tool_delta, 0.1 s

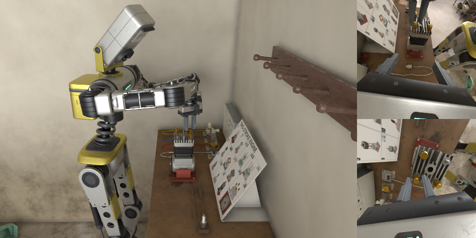R 59 596 1332, 0 100 0, -87 0 -50, 28. L 62 580 1504, -12 64 -76, -99 0 16, 90. Base. Camera 830, 0 38 92, 100 -1 0

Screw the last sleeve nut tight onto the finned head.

R500500482500500500500 L500500500 B500500500
